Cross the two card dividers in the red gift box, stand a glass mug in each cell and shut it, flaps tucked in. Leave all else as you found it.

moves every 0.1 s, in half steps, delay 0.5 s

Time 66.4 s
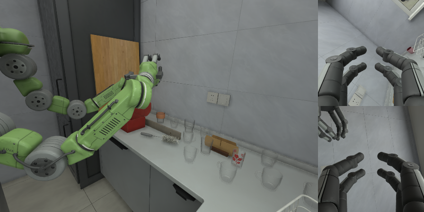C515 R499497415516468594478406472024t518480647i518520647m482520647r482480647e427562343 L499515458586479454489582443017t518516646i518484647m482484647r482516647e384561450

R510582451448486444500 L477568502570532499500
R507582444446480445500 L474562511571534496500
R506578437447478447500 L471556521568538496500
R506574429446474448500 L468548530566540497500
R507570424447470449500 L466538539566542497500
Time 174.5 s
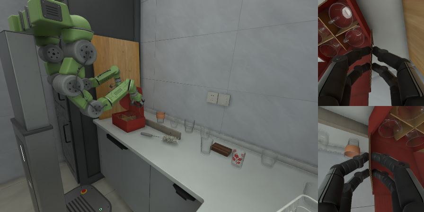C515 R463576545524573563405504532000t518492646i518506646m482508646r482493646e409556443 L413572596522597513464496593000t518508647i518493646m482493646r482508646e353536531

R471514504515530494500 L499512474506470484500
R475514503514526495500 L497510475505474487500
R481512501512520496500 L499508481505482489500
R487508502509512499500 L501506487503488490500
R488510496509506496500 L495510486506492491500
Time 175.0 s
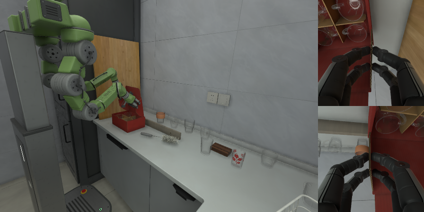C515 R456579545547565559420502561000t518492646i518506646m482508646r482493646e405558436 L413574590526593525436497577000t518508647i518493646m482493646r482508646e348542520

R487518489512504489500 L487518482511498487500
R484526484516502484500 L482524478516500484500
R483530483519500482500e500504480 L481528477519500482500e443540445
R484534482520498480500 L479532478522502482500
R487536482519496479500 L480534480522504482500
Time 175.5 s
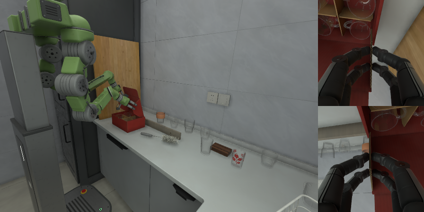C515 R450581545562557555435497576000t518492646i518507646m482508646r482493647e405560435 L412576585530589535421503561000t518507647i518493646m482493646r482508646e342547512

R490534483517494478500 L482534481523506484500
R492532486513492481500 L482532486522508487500t500492496m500507497
R495528486510492480500 L483528490520508490500
R500526486508490480500 L485524493520510493500
R500520490504492485500 L489518495515508497500
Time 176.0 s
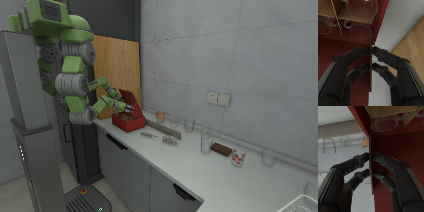C515 R447587542569539561436494577000t518492646i518507646m482508646r482493646e405561427 L408582580542578547421506561000t518507647i518493646m482493646r482508646e329555499

L495510496507504500500
hold
hold
L500500500t500494498i500507497m500506498r500493497
Lt500498499i500502499m500502499r500497499
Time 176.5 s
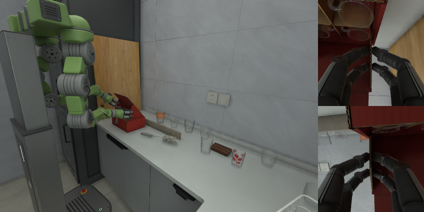C515 R445594538570518569430497571000t518492646i518507646m482508646r482493646e406563420 L404589577554562557426503567000t518507646i518493646m482493646r482508646e317558487

Lt500501500i500499500m500499500r500501500
Lt500501500i500499500m500499500r500501500
Lt500502500i500498500m500498500r500502500
Lt500502500i500497500m500497500r500502500
R500500500500498500500 Lt500505500i500494500m500494500r500506500
Lt500505499
Lt500504499m500496500
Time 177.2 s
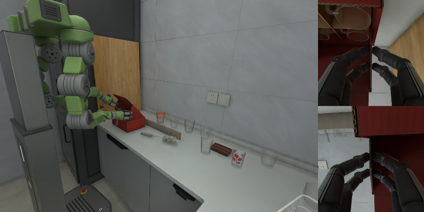C515 R445595537570515570429499571000t518492646i518507646m482508646r482493646e406563420 L403590577555560558427501568001t518509647i518491647m482492647r482509647e316559485

Ri499492497m499492496 Lr500501500
Lt501500500
Lt500499500
L498498497
L487486485
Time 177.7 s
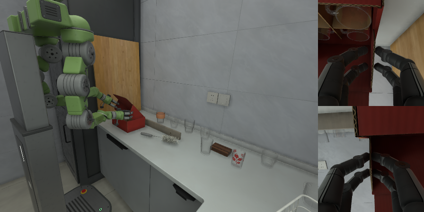C515 R445595537569516571429498570000t518492646i518507646m482508646r482493646e406563419 L403590577555560558427501568013t518515647i518486647m482487646r482515647e316559486

L476468473
L472446461497500502500
L476426453493502505500
L491412453490502510500
L503402456488502514500
L510398459486500515500
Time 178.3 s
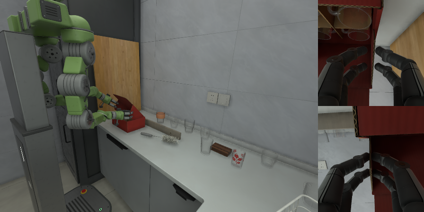C515 R445595537569516571429499570000t518492646i518507646m482508646r482493646e406563419 L401588575554561558427501568014t518515646i518485647m482485647r482516647e315558484

L515404462486500515500
L527434473488502514500
R500502500 L537470486491502509500
L539502499
L533522511498500501500
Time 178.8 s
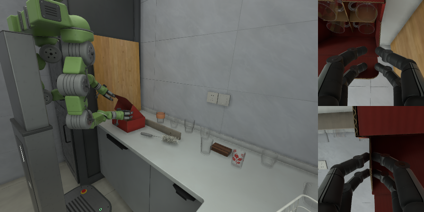C515 R445595537569515571429499570000t518492646i518507647m482508646r482493646e406563420 L398566563550569552427500569014t518515646i518485647m482485647r482516647e311552483

L524530517
L518530514
L501526502
L485526486502500499500
L480526480503500498500
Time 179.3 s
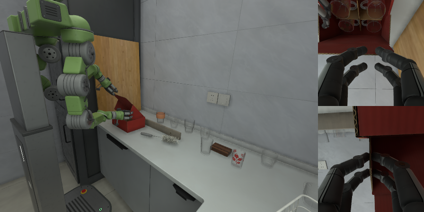C515 R445595537569516571429499570000t518492646i518507647m482508646r482493646e406563419 L406556559544576547428500569014t518515646i518485647m482485646r482516647e322547493

L483528483
L485530486502500499500r500499500
L487532489502500499500
L491536491502500499500
L494538495m500499501
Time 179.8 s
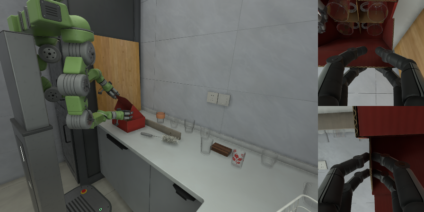C515 R445595537569516571429499570000t518492646i518507647m482508646r482493646e406563419 L407564559545576547428500569014t518515646i518485647m482485646r482516647e322549493

L495538496500500500500
L497538500502500499500
L501538502
L502534503500500500500m500498501
L501524502
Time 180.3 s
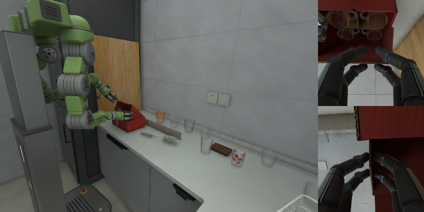C515 R445596537569516571429499570000t519492646i518507647m482508646r482493646e406563419 L404571556546574549428499569014t518515646i518485647m482486646r482515647e314551489

hold
Lr500501500
hold
Lm500497501
L497508500
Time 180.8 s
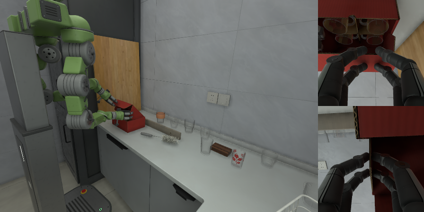C515 R445596537569516571429499570000t519492646i518507647m482508646r482493646e406563420 L405579556547573550428500569014t518515646i518485647m482486646r482514646e311553487

L496512498498502501500
L494512499r500501501
Rt500505498i499494498m499494498r499508497 L494512499m500497501
Rt500502499i500498499m500498499r500503499
Rt500499500i500501500m500501500r500499500
Rt500499500i500501500m500501500r500499500
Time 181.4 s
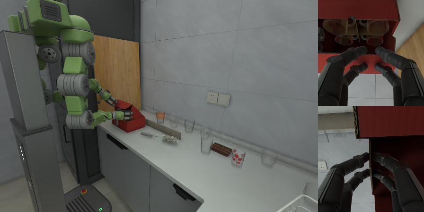C515 R445596537569516571429499570000t519492646i518507647m482508646r482493646e406563420 L405580556547573550428500569014t518515646i518485647m482486646r482515646e311553487

Rt500498500i500502500m500502500r500498500 Lr500502501
Rt500498500i500503500m500503500r500498500
Rt500495500i500506500m500505500r500494500
Ri500506500
Rt500498500 Lm500499500
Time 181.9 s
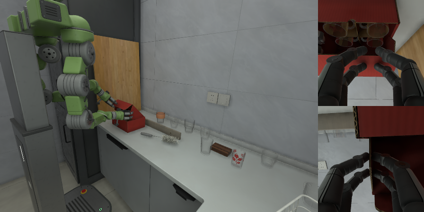C515 R445596537569516571429499570001t519491646i518508647m482509646r482492647e406563420 L404582556548573549428500570014t518515646i518485647m482484647r482514647e310553486

Rm500502501 Lr500503500
hold
R499500498 Lm500500501
R497500495
R485496486 Lr500502501
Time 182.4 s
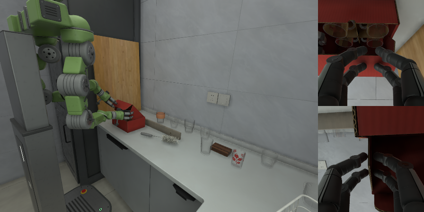C515 R445595537569515571429499570011t519486646i518513647m482513646r482487647e406563420 L404582556547573549428500570014t518515646i518485647m482484647r482514647e310553486

R475492469 Lr500500501
R476488446493496505500 Lr500499500
R488486428487490509500 Lr500498500
R507480434480486514500 Lm500501500
R523474447477486516500
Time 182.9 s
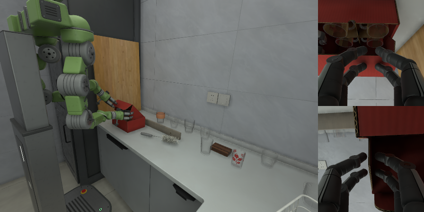C515 R445595537569515571429499570013t519485646i518515647m482515647r482485647e406563419 L404582556548573549428500570014t518515646i518485647m482484647r482516646e310553486

R530468452477486519500
R527456469477488519500
R520434500476490517500t500499500
R515422524473492517500e477490551
R509418537469492522500e503518584
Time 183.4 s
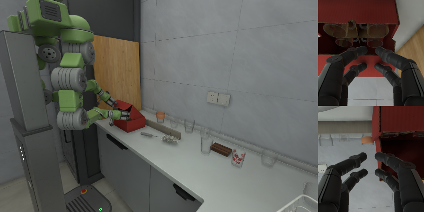C515 R442592521561530573423500564013t519486646i518515647m482515647r482485647e408556403 L404582556547573549428500570014t518515646i518485647m482485647r482515647e310553486

R508416549466492524500 Lm500501499
R506420564461492525500
R503446591460494526500 L501502502
R497474610461496525500 Lr500501500
R495500609468498520500
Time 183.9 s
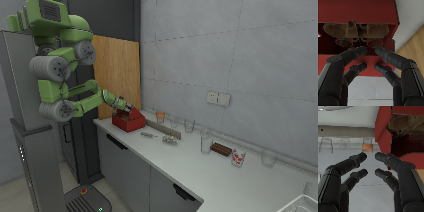C515 R447576518548556568418500557014t519485646i518515647m482515647r482485647e394546401 L404582556548573549428500570014t518515646i518485647m482484647r482515647e310553486

R494520598474500516500
R493536576484500512500 Lm500499501
R496542552492500506500 Lr500502501
R498542531
R499536516
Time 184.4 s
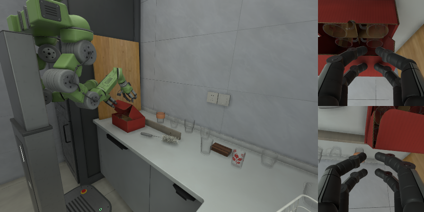C515 R447563541528584546415500553014t519485646i518515647m482515647r482485647e406544441 L404582556547573549428500569014t518515646i518485647m482486646r482514646e310553486

R499522506 Lr500502501
Lm500498501
hold
Lr500503501
Lm500497501
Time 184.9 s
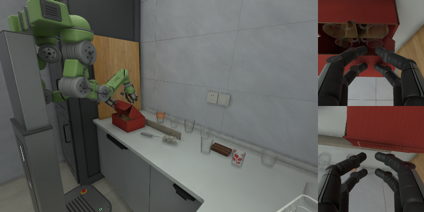C515 R446572557522591536415500553014t519485646i518515647m482515647r482485647e412539463 L404582556547573549428500570014t518515646i518485647m482486646r482514646e310553486

hold
R502500499
hold
R502500499
Lm500497501r500503502
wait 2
R495502493 L500508497
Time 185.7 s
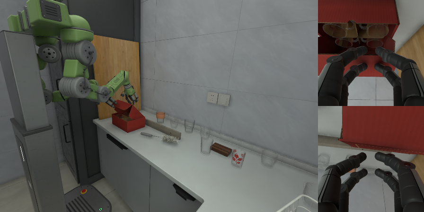C515 R446574557522590536415500553014t519485646i518515647m482515647r482485647e412540464 L404582556547573549428500570014t518515646i518485647m482486646r482515646e310553486

R491506487502498499500 L504520495500498500500
R488510484503498498500 L504528495
R488510484505500497500 L503534498m500501500
R487514485505500497500 L503536500r500501500
R488516487505500497500 L505536504r500500499
R488516487505500497500 L506536505
R488516487505500497500 L506536505r500499500
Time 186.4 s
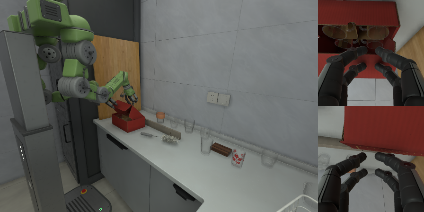C515 R446575556522590537415500552014t519485646i518515647m482515647r482485647e412540462 L404584556547573549428500569014t518515646i518485647m482484647r482516647e310553486

R488518487506500498500 L506532505m500501499
R489518488508500497500 L506528505m500501500r500499500
R489516488507500495500 L505524504r500499500
R491516487505500497500 L503520500r500499500
R492516489505500497500 L502520499
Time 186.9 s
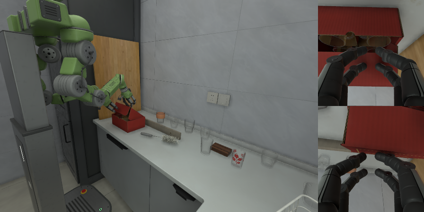C515 R442579552526587541415500552014t519485646i518515647m482515647r482485647e409544455 L405594556547573550428500569014t518515646i518485647m482485647r482517647e309555486

R490518490505500497500 L500520497r500499500
R490516490505500497500 L500518497
R493516490503500498500i500501500 L498516497m500499500r500498500
R494512492503500498500 L495510493
L493506490
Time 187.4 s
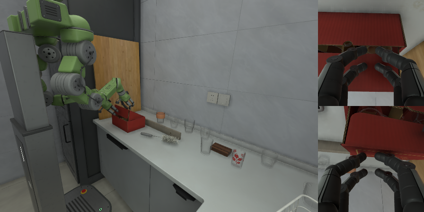C515 R440583550528584546415500552014t519485646i518515647m482515647r482485647e407547447 L406600557547573549427500569014t518515646i518485647m482485647r482516647e310556486

R498504497 L491498487
L490492485
L487488485
Ri500502501 L487488485
L490490490r500501500
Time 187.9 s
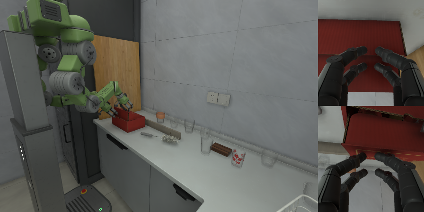C515 R438587548531581550415500553014t519485646i518515646m482515647r482485647e406549442 L404605555547574549427500569014t518515646i518485647m482485647r482515647e309556486

L495494493
hold
hold
L500500500
hold
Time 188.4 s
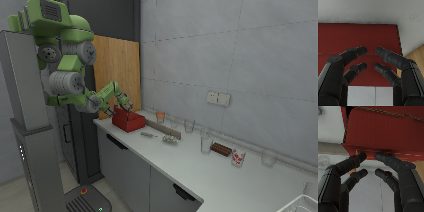C515 R438587547531581550415500553014t519485646i518515646m482515647r482485647e406549441 L401603552547573549428500569014t518515646i518485647m482485647r482514647e305555484

L500500500
L501502502
hold
Ri500502501
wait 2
R496504498502500499500 L487488489t500504500i500496500m500496500r500504500
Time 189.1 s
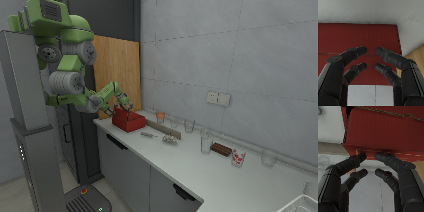C515 R438587547531581549415500553014t519485646i518515646m482515647r482485647e406549442 L401603552547573549428500569014t518515646i518485647m482485647r482515647e304555484

R493510497 L475474486498502501500t500510500i500490500m500490500r500510500
R491516494504500499500i500503501 L476452500497504502500t500512500i500488500m500488500r500512500
R490520493506500498500 L485432520496506505500
R490526490505500497500 L490426531495506506500i500495500
R492530489505500497500i500504501 L494430533495506506500
R492532489507498495500 L497444527495506506500
R491530491507498495500 L498460518
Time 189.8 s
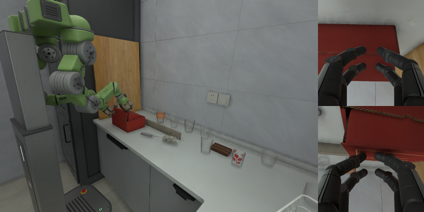C515 R437588547531581550415500553013t519485646i518514646m482515647r482485647e406550441 L399601551547574549428500569018t518517646i518483647m482483647r482517647e302553482

R491530491505500497500 L499480508498502501500
R493528493506500498500
R494524495
R497518495503500498500 L499500498
R499512498i500501501
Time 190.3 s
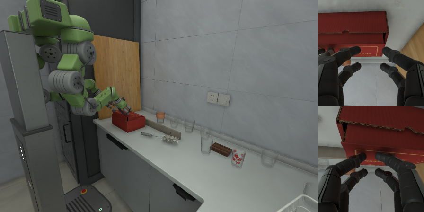C515 R435595545533577554415500552014t519485646i518515647m482515647r482485647e405552435 L396583557546578542432500573039t518528646i518473647m482472647r482528647e310551482

R499508498
hold
R499498498
R497480495i500501500
R494458487t500497500i500503500m500503500r500497500
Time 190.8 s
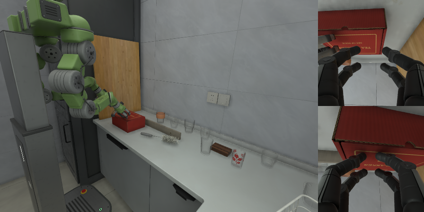C515 R433601544535574557415500552015t519485646i518516647m482515647r482485647e405554431 L396580558546579541433500574039t518528646i518472647m482472647r482528647e311551483

R496442473500502500500t500492500i500507499m500508500r500492500
R498434460t500488500i500511499m500512500r500488500
R500432448500504500500m500510500
R504434443e496486456
R505448452500504500500e496498466 Le500502500
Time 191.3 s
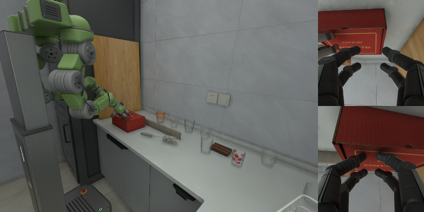C515 R433602543535574557415500552016t519485646i518517647m482515647r482485647e405554430 L396580559546579541433500574039t518528646i518472647m482472647r482528647e311551483

R503464466e498506480 Le500498500
R503480483
hold
R500500500
hold
